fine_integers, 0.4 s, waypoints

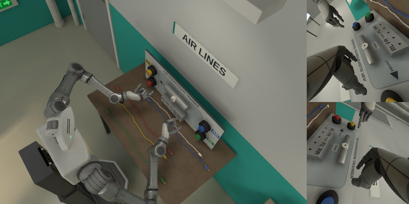R 670 -191 1079, 97 -17 -18, 22 93 29, 20, tips 14 26 134, 16 76 136, 7 47 81, -11 44 72. L 673 156 1055, 98 22 -4, -22 96 -16, 63, tips 10 3 134, 16 -105 136, 7 -47 80, -11 -43 71. Base. Camera 131 -603 2493, 31 39 -87, 80 -61 1
67029,-19138,107907,4074,17047,880,1961,1445,2572,13446,1628,7614,13564,679,4691,8056,-1065,4383,7164,67347,15607,105535,-3024,15826,476,6310,973,338,13414,1641,-10473,13616,667,-4710,8024,-1063,-4340,7149,0,0,0

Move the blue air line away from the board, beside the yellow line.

65491,-19189,103557,4451,19167,-293,1956,1470,2569,13452,1666,7600,13527,671,4715,8094,-1065,4398,7178,65789,16692,102156,-3781,18397,1165,4059,1280,-1347,13383,1646,-8876,13560,702,-4715,8094,-1033,-4370,7090,2,1,1
